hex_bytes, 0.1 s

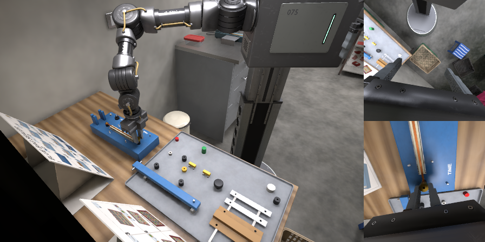R -204 624 646, 0 100 0, 52 0 85, 21. L 536 249 600, 0 100 0, 100 0 -5, 110. Camera 714, -2 64 77, 100 2 0

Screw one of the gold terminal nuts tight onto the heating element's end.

8007F2800802801ACDFFF800800800800800800000
